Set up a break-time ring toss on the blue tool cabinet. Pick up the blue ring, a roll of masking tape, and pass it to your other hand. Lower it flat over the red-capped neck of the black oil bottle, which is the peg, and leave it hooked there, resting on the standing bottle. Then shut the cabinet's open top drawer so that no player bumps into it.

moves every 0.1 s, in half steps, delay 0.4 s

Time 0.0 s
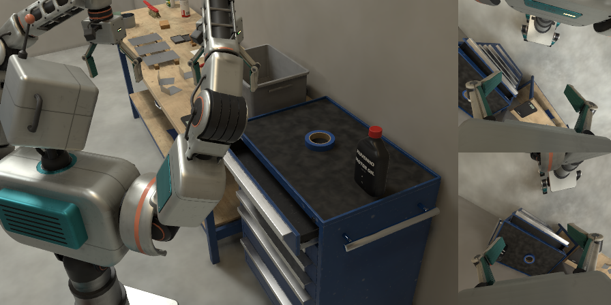C534 R491631516500600500407500538144e489611445 L411635553500600500407500537144e336609553

hold
R500500500500482500500 L500500500500482500500
R500500500500456500500e500500500 L500500500500456500500
R500500500500422500500e500500500 L500500500500422500500
R500500500500394500500e503500501 L500500500500394500500
R500500500500374500500e500500500 L504504505499400498500
R500500500500366500500e500500500 L510508513500432496500
R500500500500362500500e500500500 L524514528501460488500
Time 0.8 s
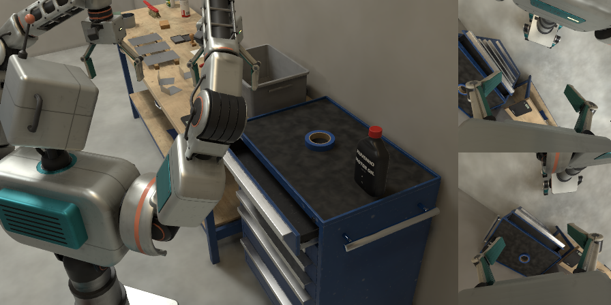C534 R491631516500600500403500523144e489611445 L411635552500600500403500523144e336609553

R501500502499364498500e500500500 L538522544502472481500
R506504508501390497500 L549530557502470475500
R514510520503430496500 L554534563502466472500
R531522538506460493500 L556536567501464469500
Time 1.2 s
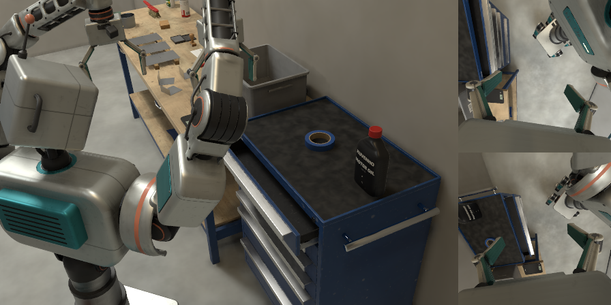C534 R491631516499600500413500451144e489611445 L412636554502600500404502471144e336610554

R552536559510470489500 L560536567499464470500
R568546579514468487500e573542543 L558536568496464469500
R576552592515466484460e573546547 L558536568496464469500
R580554595514464482460e565546549 L558534568495466467500
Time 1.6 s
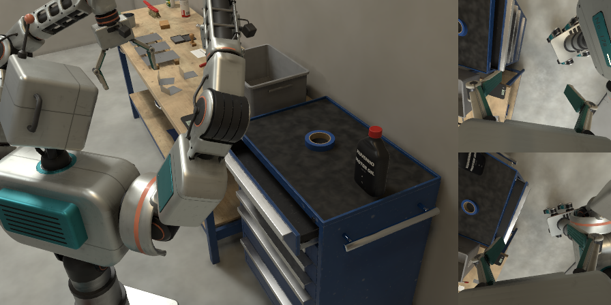C534 R492632518501600501456501410144e490611446 L420641563515599503413515453144e335614563

R580556595513464481460 L557534566494466468500
R580554595513464481460 L557534566491466467500
R581556597512464479460 L558536568489466468500
R581556597512464479460 L558536568488468466500
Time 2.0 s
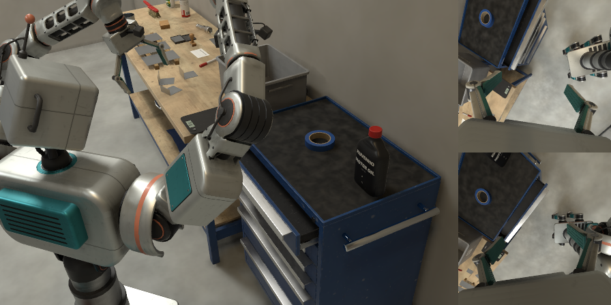C534 R503640531508599509475510404135e501617452 L430648575532595507429529436144e334622574

R581554597513464476460e540542539 L556536569488470466500
R580554595512464474460e538542539 L556534567487470467500
R580554595510464475460e536542538 L556536567485470467500
R582556594510464473482e530538541 L558534568484472466500
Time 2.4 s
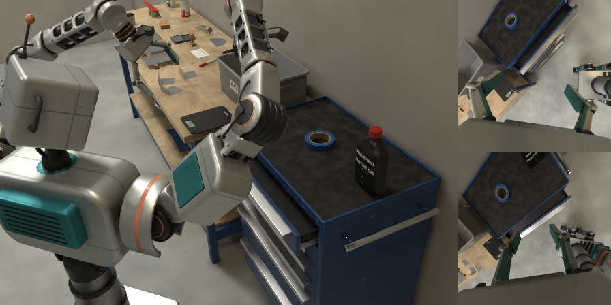C534 R517649548516597518499518402060e509624461 L440654587548587511450537421144e333631583

R581554597510464473500e526538541 L558534568483472464500
R581554597509466472500e524540542 L556536569481474465500
R581554597506466471500e521540545 L556536567481474465500
R582554594505468469500 L556534569479476465500
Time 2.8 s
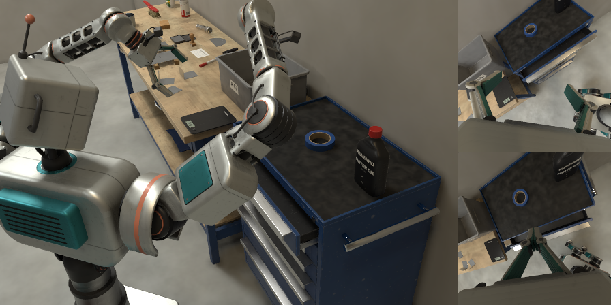C534 R531659565524593528523522405000e515630468 L450660599561578514473537411144e333642591

R582554594505468469500 L557534566479478464500
R580554595505468469500 L558534568479478464500
R581554597504468467500 L557536566478480462500
R580552595504470467500e509546557 L556534567477480465500
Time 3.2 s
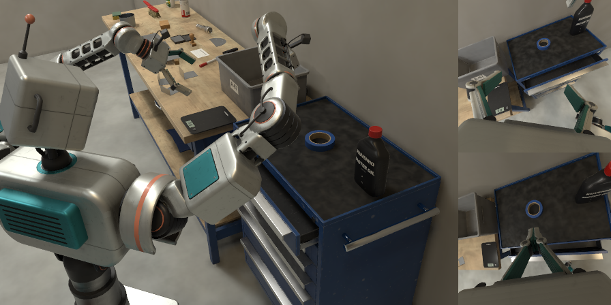C534 R545668582532587537545520413000e519637476 L460666611574565517495530405144e333654598

R576550592504472467500e507548558 L552534564477484465500
R565542578502476472500e504544551 L543528555479486470500
R549532557502482477500 L534522539484490476500
R530518535 L520512524491494485500
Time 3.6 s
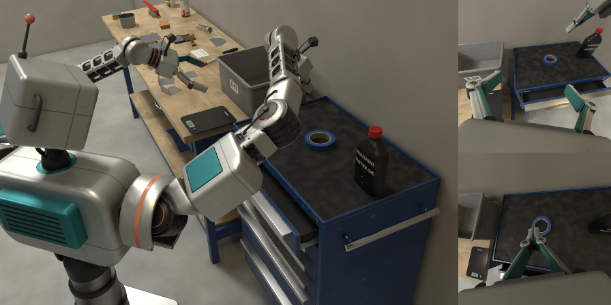C534 R559678598539580545564511424000e521643486 L470672622584551519513516402144e336668601

R514506516503496492500
hold
hold
hold
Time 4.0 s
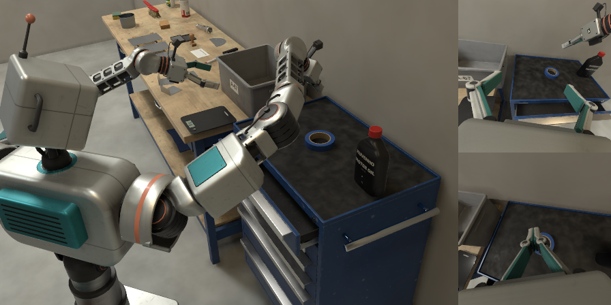C534 R569686611544574551575501433000e521650496 L477677632590539520522501402144e341680602

hold
R500506500 L501506502
R501518502498500501500e492494502 L501518502e504520503
R501536502e488496503 L504536503e502534508
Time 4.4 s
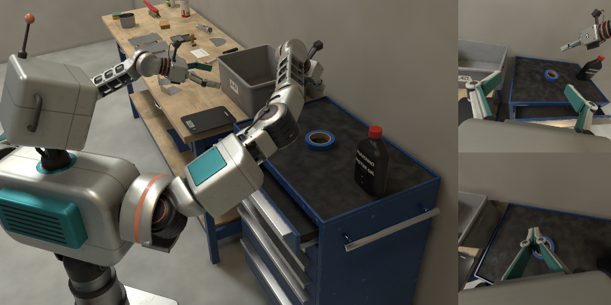C534 R570686613545572552575500434000e521651497 L478677632591537521522500403144e341682602

R502554504e486504504 L504554503498500501500e502550514
R502568504498500501500e491516504 L503568505e499560521
R504574503e495524504 L502570504498500501500e498566523
R501566502498500501500e500530504 L502566504498500501500e498566525
R501564502e503534505 L501562502e499566527
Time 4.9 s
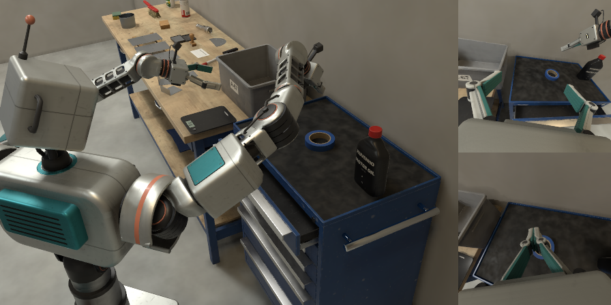C534 R570689613545572552575500434000e521651497 L478680632591537521522500403144e341685603

R501564502e504536505 L501564502e500568529
R503564501498500501500e506536504 L501564502498500501500e501568530
R501560502e508536503 L501558502e501564530
R500554500e508534503 L501552502e501562530
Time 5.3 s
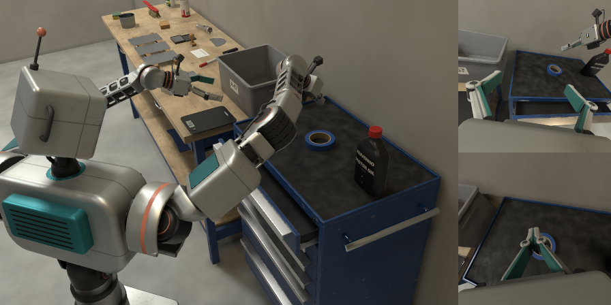C534 R571700613545573551575500434000e520655498 L478691633590538520523499403144e341696607

R500550500e507532501 L500550500e502560532
R500550500e507532501 L500550500e503562534
R500548500e506532499 L500548500e503564534
R499542498e505530497 L499542498e505562535
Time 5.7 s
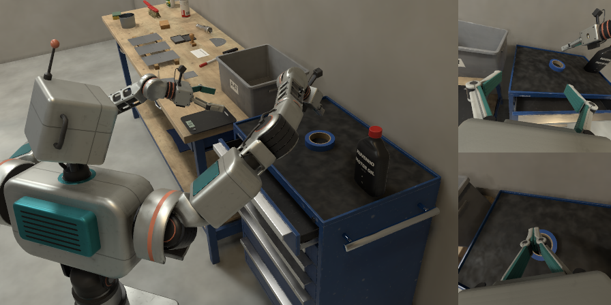C534 R571712614545574551575500434000e521661498 L479703634590538520523498403144e341708612

R498534496502500499500e504528494 L498536496502500499500e505558535
R497522495e500526491 L497524495504500498500e507552534
R497508495502500499500e496514491 L497510493504500498500e508536527
R499492494502500499500e491500491 L498494492504500498500
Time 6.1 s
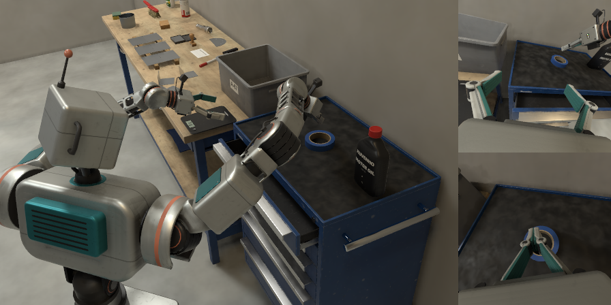C534 R571721614545574551575500434000e522667498 L479712634590538520523498403144e341719617

hold
R498492496 L499492494
hold
hold
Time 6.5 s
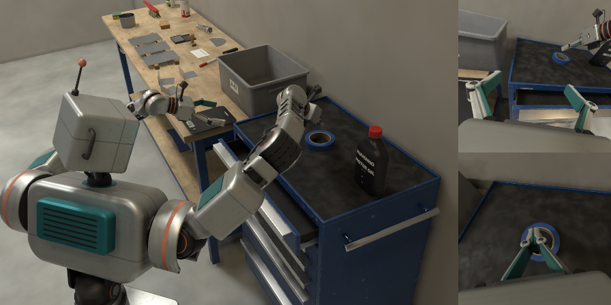C534 R570726613545573552576500434000e522671497 L478717633590538521523499403144e343728623

R501506502500500500500
R499498498
R501508497500494500500
R504526498498486501500
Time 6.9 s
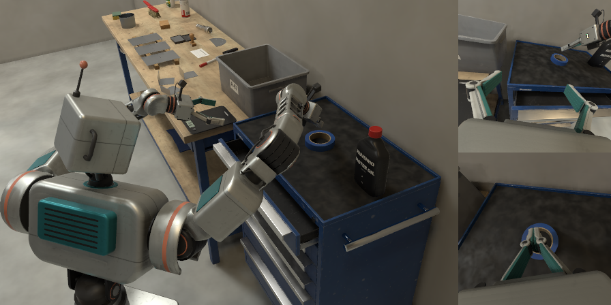C534 R570724612545572552576500435000e521670496 L478715632591537521523500403144e343728624

R505544497498478501500
R506552493500474500500
R504562494500478500500
R498564501500484500500
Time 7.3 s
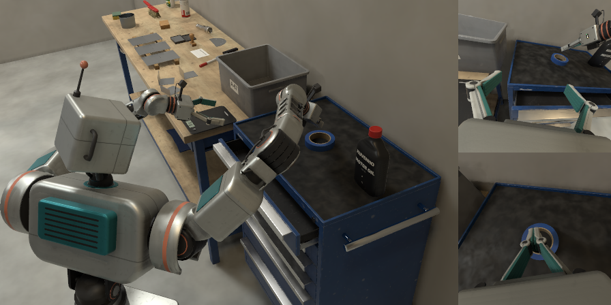C534 R570724612545572553576500435000e522670496 L478715632591537521523500403144e343728624

R485554509500486500500
R466534518500484500500
R445516528500478500500
R428508536500472500500
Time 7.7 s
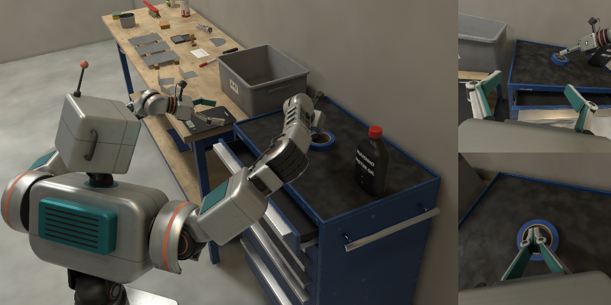C534 R571732611537572558584500446000e527676492 L478715632591537521523500403144e343728624

R418506543500468500500
R415502544500466500500
R411500546500466500500
R411500546500464500500
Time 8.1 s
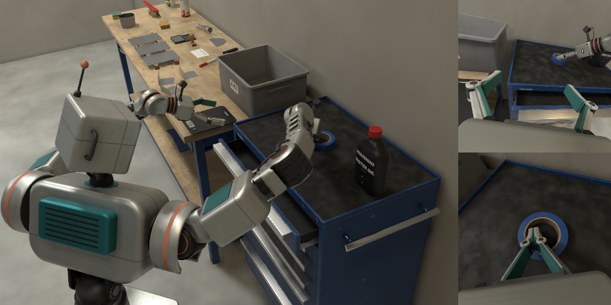C534 R566739614532572561589500454000e529679492 L478715632591537521523500403144e343728624

R411500546501464502500
R413502545501464502500
R413502545501462502500
R414502547500460500500
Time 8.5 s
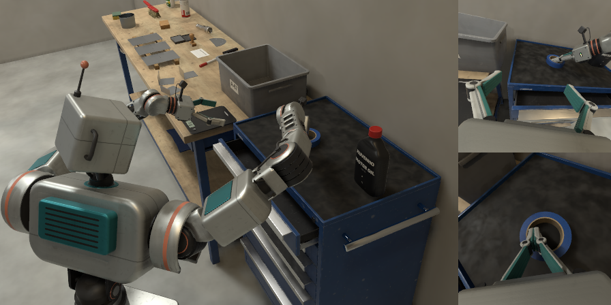C534 R554740620521573565595499470000e529681495 L478716632590537521523500403144e343728624

R414500547500458500500e506532546
R414500547501458502500
R414500547501458502500
R417498545501462502500
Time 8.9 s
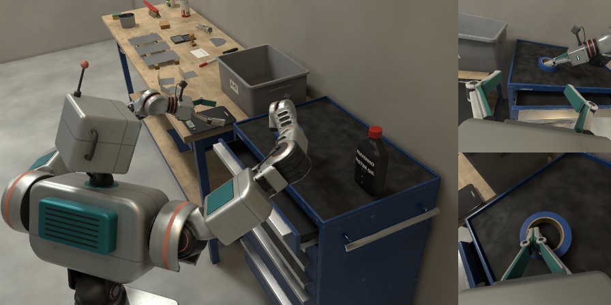C534 R536740629505573569600500494000e530683501 L478716632590537521523500403144e343728624

R429494538502466499500
R445488528502474499500
R467472515503484501500
R484450503504492503500
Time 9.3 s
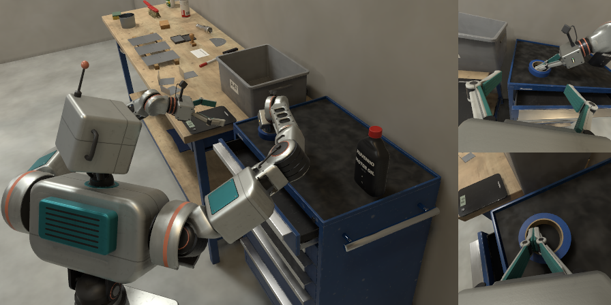C534 R521740637488573567598500518000e530688509 L478716632590537521523500403144e343728624

R492430488511496506500
R496420473519496509500
R496418458530494512500
R492420446536490516500 L503502501
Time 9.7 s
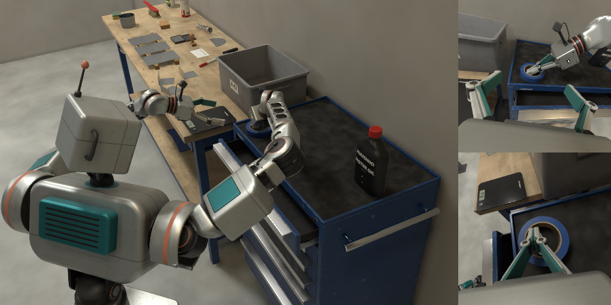C534 R511738643477573565594499535000e528689516 L478716632590537521523500403144e343728624

R490418441542490518500e553558400 L510506502
R491418438542490520540 L522512505
R491418438542490520540 L538522506
R491418438543488522540 L549528510
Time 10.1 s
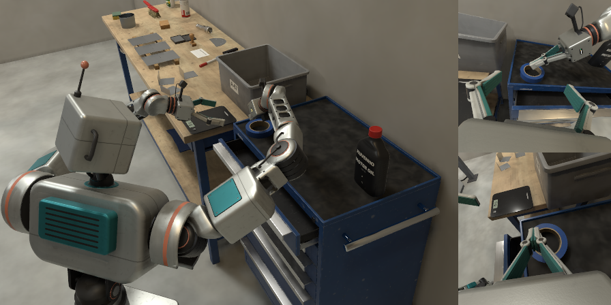C534 R510725639472565571593500537000e530689509 L478716632591537521523500403144e343728624

R490416436543488522540 L555530509
R490418436543488522540 L559532512
R491418438541488523540 L560534514
R491418438542488524540 L560534514
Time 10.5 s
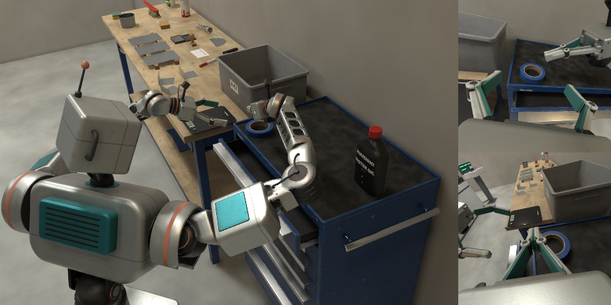C534 R508711629462542582591500542000e539698492 L481718633590537521523500403144e346729623

R492418435542488524540 L559532512
R492418435542490524540 L559534512
R493420437540490523540 L558532510
R493428443535490523539 L552530511
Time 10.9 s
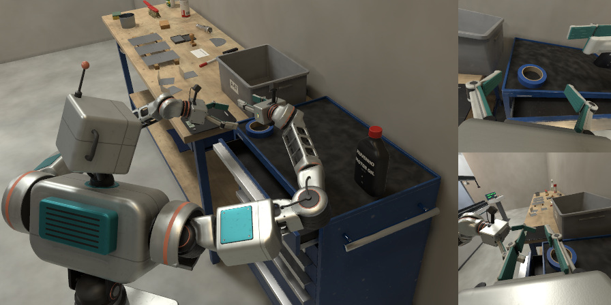C534 R506696618453515587588500548051e543710480 L491723635590537521522500403144e354731620

R495444456528492518500 L539522508
R497462470519494513500 L528514507
R498480486
R499492494506498504500 L505502502
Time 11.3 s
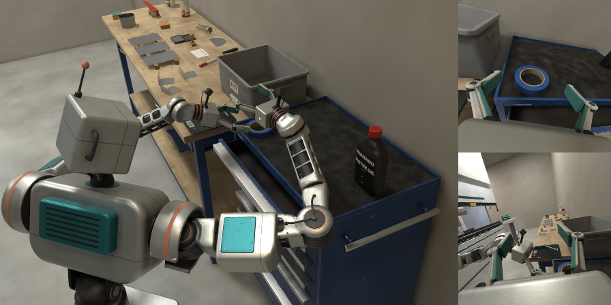C534 R505682607448486584585499553118e544719472 L502729637590537521522500403144e363733616

hold
hold
hold
L505504502
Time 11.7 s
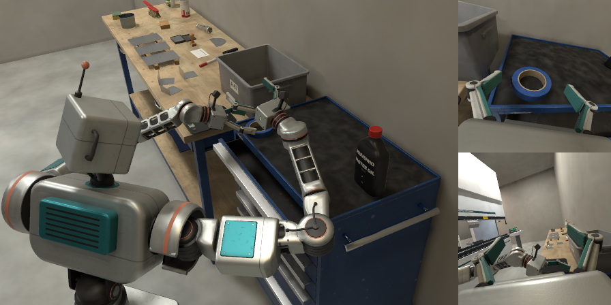C534 R504674600447471579583500556144e544723470 L507732639591537521523500403144e369734613

L511510504
L522522505
L530530508501500497500
L537534509
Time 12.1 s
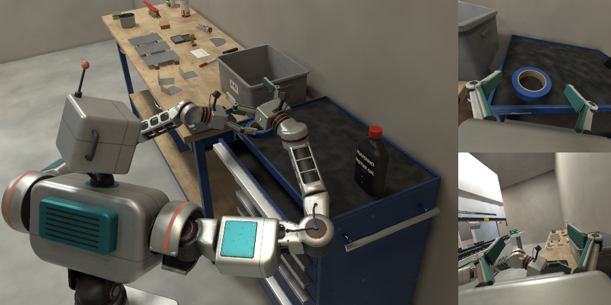C534 R504674600447470579583499556144e544723470 L507732639591537521523500403144e369734613

L538536511501500497500
L531528510501500497500
L521520508
L511510504
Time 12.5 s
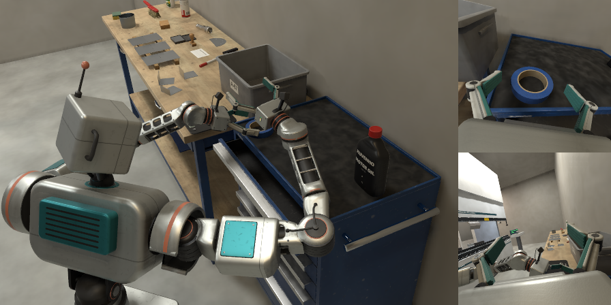C534 R504674600446470579583499556144e544723470 L510734639591537521523500403144e372735611

hold
R500500500
L500502500500500500460
L500502500500500500460
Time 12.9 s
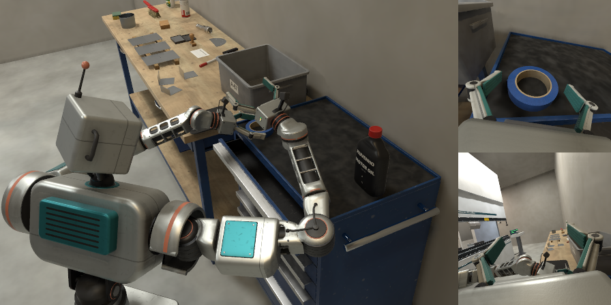C534 R504674600446470579583499556144e544723470 L516740641591535521522500402144e377737607

L500500500500500500460
hold
L500500500500500500460
L500500500500500500460
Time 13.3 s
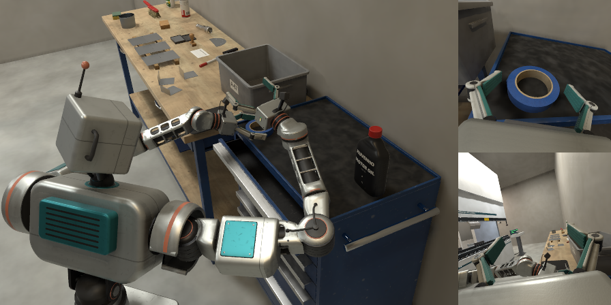C534 R504674600446470579583499556144e544723470 L517741641591535521522500403144e378737606

L500500500500500500490
L500500500500500500490
L500498500500500500490
L497490499
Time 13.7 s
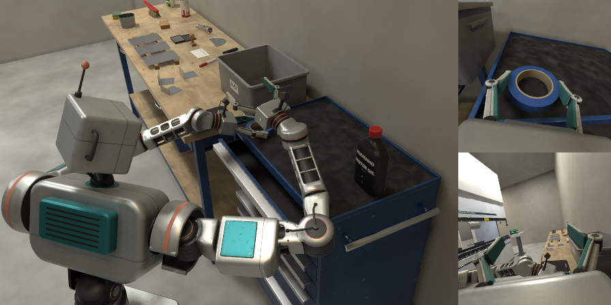C534 R504674600446470579583499556144e544723470 L517741641591535521522500403108e378737606

L492478497
L480454496500498500500
L470432492500496500500
L460406486500494500500
R500502500e499492498 L453392480500492500500
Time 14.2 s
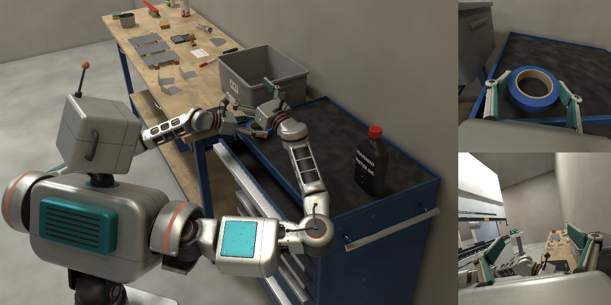C534 R504674600446470579583500556144e544723470 L516740641591535521522500403108e378737606

L447380476500488500500
L444376475500488500500
R501502502499500503500 L444374475500486500500
L445376477498486501500
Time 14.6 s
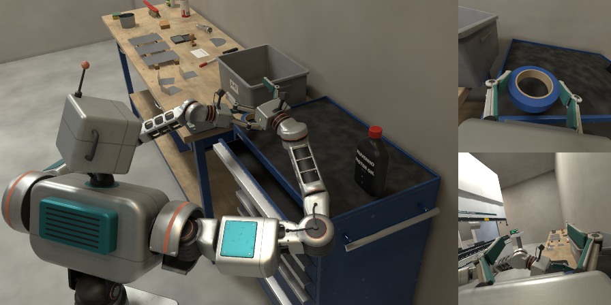C534 R504674600446470579583499556144e544723470 L511728640591535524525500403108e374732610

R501502502 L444374475500486500500
L444370475501486502500
R498500501500498500500 L448372474501486502500
R501502502 L454374473500486500500
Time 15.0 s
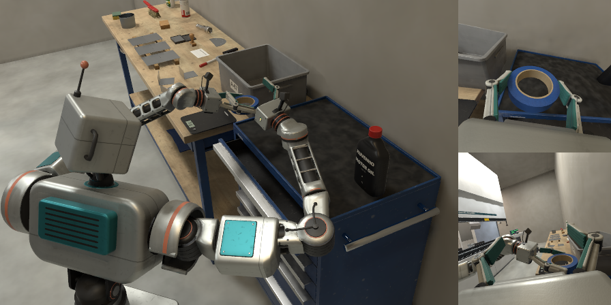C534 R504674600447469579583500556144e544722469 L502706636589535531533500405108e367720613

L466376470500486500500
L477380469500488500500
R499500498 L488402470500490500500e507412448
L496432478500492500500e499428456
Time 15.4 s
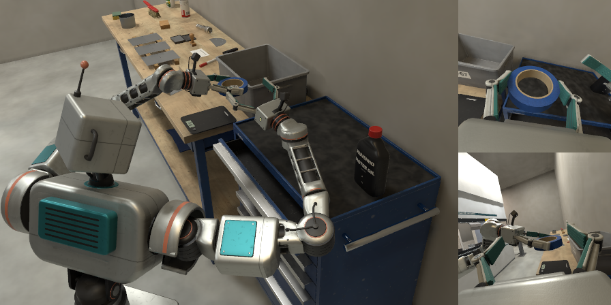C534 R504674600446469578582500557144e544723469 L492684631586535538540500409108e363704612

L499464489
hold
hold
L499496498
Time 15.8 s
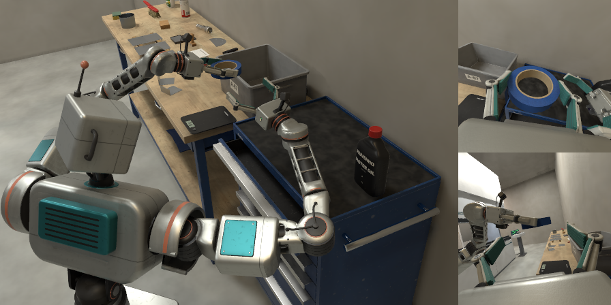C534 R504674600446469578582500557144e544722470 L488665626583535544547500412108e363688604

L498496496
hold
hold
R501502502
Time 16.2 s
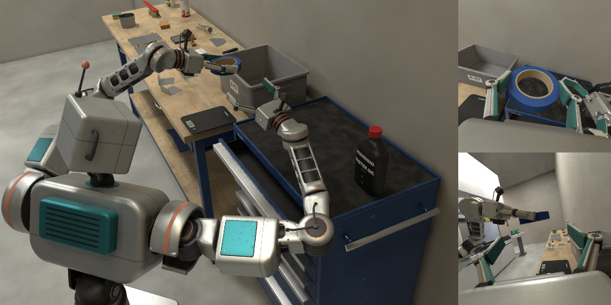C534 R505675601446469578582501557144e544723470 L488662625582535545548500412108e363683601

L500500500
hold
hold
R491494513503500501500
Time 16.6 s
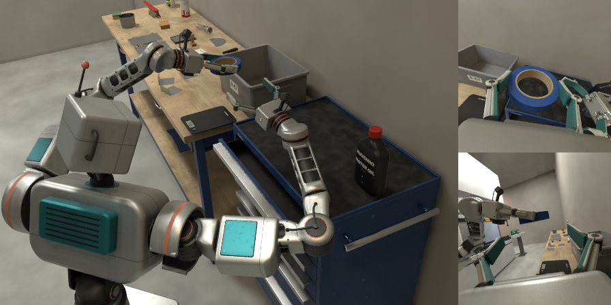C534 R505675601446469578582500557144e544723470 L488662625582535545548500412108e363683601

R480486527
R463474553
R452464571
R442460583
R441462585
R447466576502502499500
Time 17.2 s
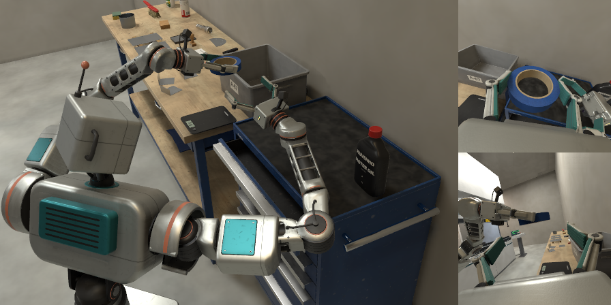C534 R503673603446468578582500557144e544722472 L488662625582535545548500412108e363683601

R455472565
R468480546
R480488529
R491494513
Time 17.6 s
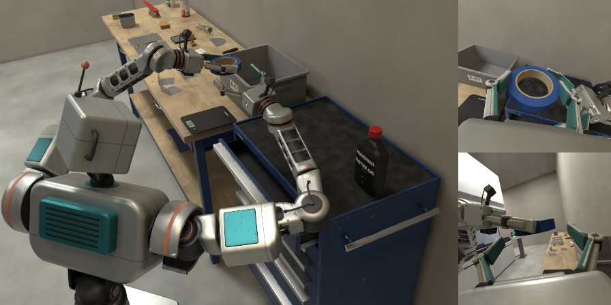C534 R493667617446468578582500557144e544717487 L488662625582535545548500412108e363683601

hold
hold
R500500500500500500460
R500500500500500500460
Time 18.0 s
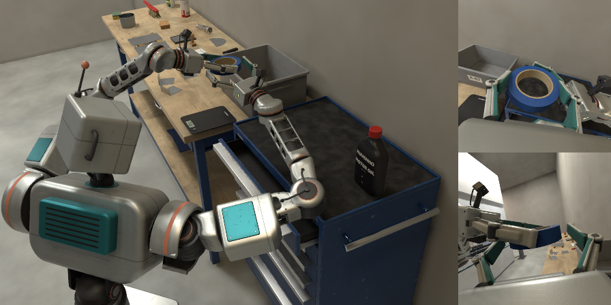C534 R487663625446468578582499557144e542714497 L488662625582535545548500412108e363683601

R500500500500500500460
R500500500500500500460 L500500500
R500500500500500500490
R500500500500500500490
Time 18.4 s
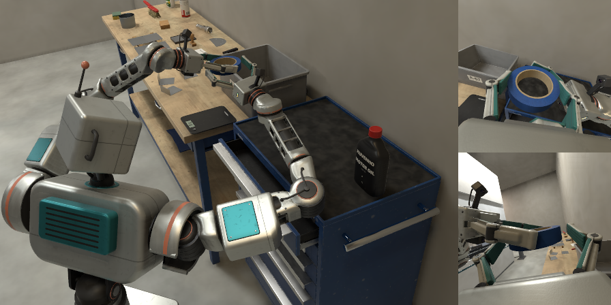C534 R487663626446468578582499557135e542714498 L488662625582535545548500412108e363683601

R498500501500500500490 L500500500500500500536
hold
hold
hold
hold
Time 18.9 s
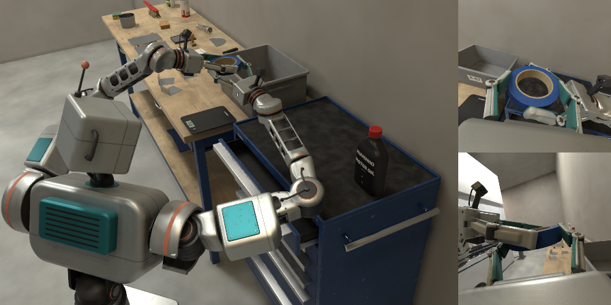C534 R487663626446468578582499557110e542714498 L488662625582535545548500412108e363683601

hold
L497500499
L489496494
L477490489
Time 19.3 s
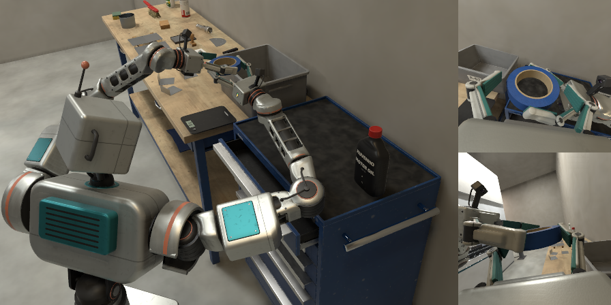C534 R487663626446468578582499557110e542714498 L488662625582535545548500412144e363683601

L454480477
L436474466
R503500496 L428478459
R510500493500502500500 L434492458499502503500
R530504479500506500500 L455522461496502506500
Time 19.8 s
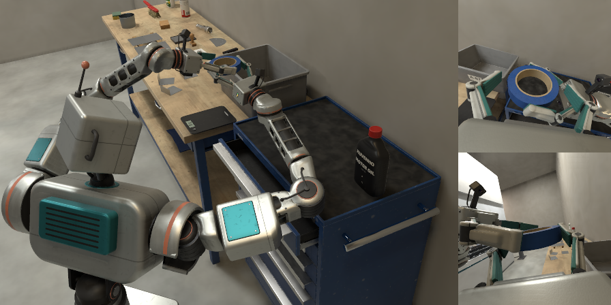C534 R487663626446468578582499557110e542714498 L487661624582535545548500412144e361682601

R554508464500510500500 L475552465495504509500
R577512444500514500500 L492576468493504510500
R596512431500516500500 L499588470493504510460
R603512423500518500500 L502592471494504511460
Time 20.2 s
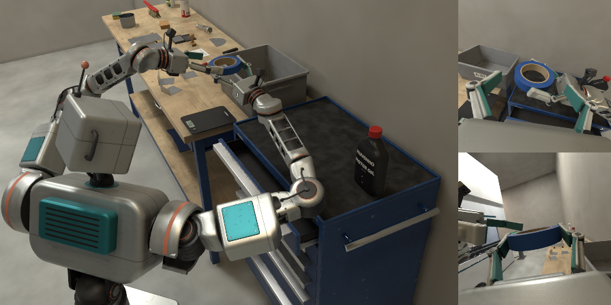C534 R487663625446468578582499557110e542714497 L477658619582534545548500412144e351679604

R607514421500518500500 L503594470496506511460
R607514421500520500500 L503596470496506511500
R608514423500520500500 L504596471494506511460
R608514423498520501500 L503594470494506511460
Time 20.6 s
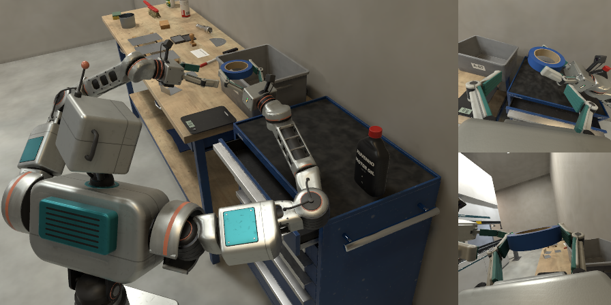C534 R499665617453468582587499550110e544716486 L472669612582540542546500411144e348682608

R608514423500520500500 L503592470494504511460
R609516422500520500500 L503594470495504509460
R608516425500520500500 L502594471495504509460
R609516422498518501500 L502596472496506511464
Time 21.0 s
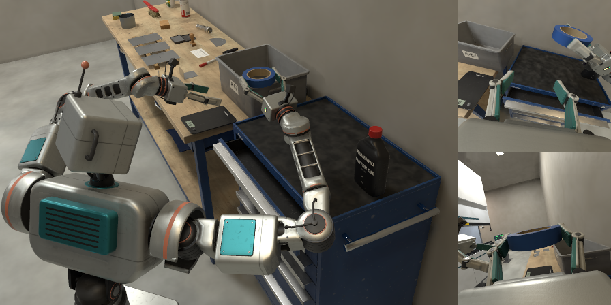C534 R518668604463468587592499539110e544720468 L473685607580545539543500410090e348687611

R608514423500520500500 L502594471494506511500
R608514420500520500500e482530447 L503594470494506511500
R609514422500520500500e482524451 L503594470496504511500
R608514420500520500500e481520456 L503592470496504511500
